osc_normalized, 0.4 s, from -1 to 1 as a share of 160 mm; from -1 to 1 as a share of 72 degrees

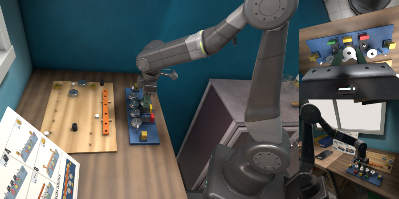R 506 -96 932, 0 0 -100, -42 91 0, 38. Base. Camera 335 555 1509, 18 -75 -64, -92 -36 17

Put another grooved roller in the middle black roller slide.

[-0.001, -0.002, -0.077, -0.003, -0.005, 0.000, 0.99, 0.000, 0.000, 0.000]
